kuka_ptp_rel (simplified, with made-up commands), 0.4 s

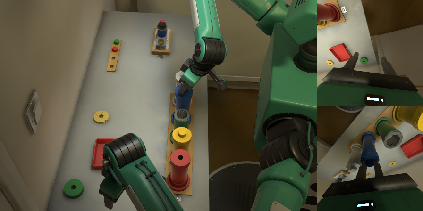R joints 117 17 -99 132 -86 87 -47, 386 -32 180, 33 -12 -94, 34 94 0, 22. L joints 120 79 -105 121 98 -91 28, 474 399 210, 17 -4 -99, 25 97 0, 71. Torso joints 543. Camera 267 815 1085, 15 -63 -76, -97 -24 1

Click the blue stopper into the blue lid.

R: PTP_REL {A1 -1.34, A2 -0.66, A3 -1.39, A4 0.47, A5 -2.15, A6 -0.60, A7 1.32}
R: GRIP(14.1)
L: PTP_REL {A1 0.02, A2 0.05, A3 0.01, A4 0.06, A5 0.00, A6 -0.01, A7 0.01}
